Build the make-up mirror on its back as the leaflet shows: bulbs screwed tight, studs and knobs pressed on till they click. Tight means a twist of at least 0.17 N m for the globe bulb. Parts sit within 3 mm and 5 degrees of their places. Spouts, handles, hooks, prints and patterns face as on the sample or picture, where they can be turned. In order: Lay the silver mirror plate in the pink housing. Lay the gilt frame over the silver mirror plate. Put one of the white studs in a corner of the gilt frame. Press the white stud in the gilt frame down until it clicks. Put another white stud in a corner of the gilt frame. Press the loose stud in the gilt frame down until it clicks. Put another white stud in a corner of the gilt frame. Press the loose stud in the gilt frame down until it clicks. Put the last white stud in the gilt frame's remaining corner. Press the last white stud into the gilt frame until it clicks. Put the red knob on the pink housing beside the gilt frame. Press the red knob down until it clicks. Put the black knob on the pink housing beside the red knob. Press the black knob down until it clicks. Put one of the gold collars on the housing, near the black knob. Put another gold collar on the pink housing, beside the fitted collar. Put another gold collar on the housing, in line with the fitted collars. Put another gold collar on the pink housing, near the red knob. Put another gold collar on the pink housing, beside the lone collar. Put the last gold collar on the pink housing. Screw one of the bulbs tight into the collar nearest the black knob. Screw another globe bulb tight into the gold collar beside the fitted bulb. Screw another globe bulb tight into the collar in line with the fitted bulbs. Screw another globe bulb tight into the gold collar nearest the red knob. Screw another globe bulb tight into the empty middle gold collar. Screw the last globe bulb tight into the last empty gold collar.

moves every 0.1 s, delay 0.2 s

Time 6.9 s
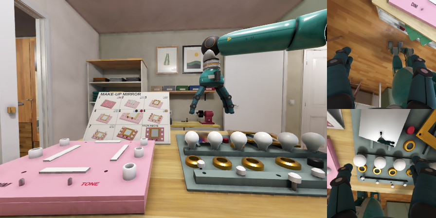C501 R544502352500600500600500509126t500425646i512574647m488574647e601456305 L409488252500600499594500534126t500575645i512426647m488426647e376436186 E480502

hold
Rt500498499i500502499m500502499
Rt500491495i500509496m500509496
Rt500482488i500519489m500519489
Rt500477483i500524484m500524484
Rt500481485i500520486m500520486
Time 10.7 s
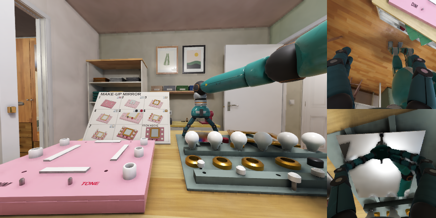C501 R546535386499600501597501477126t500419642i512581643m488581643e579472318 L409488252500600499594500534126t500575645i512426647m488426647e376436186 E480502

Rt500510504i500493503m500493503
hold
R500498500
R500495500
R500489500
R500482499
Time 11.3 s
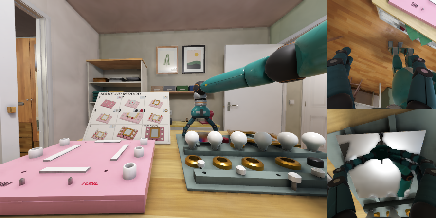C501 R546535386500600501597501477126t500420642i512581642m488581642e579472318 L409488252500600499594500534126t500575645i512426647m488426647e376436186 E480502

R498474494
R496469486499499500500
R493468474
R490469464500499500500
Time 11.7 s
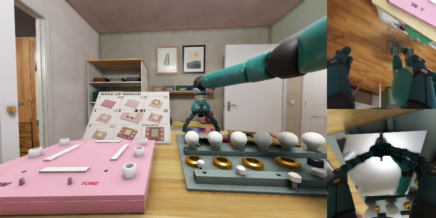C501 R545527385499600501597501477126t500420642i512581642m488581642e580469318 L409488252500600499594500534126t500575645i512426647m488426647e376436186 E480502

R486473458500498500500
R483478455499497500500
R480483454499497500500
R478487455499498500500
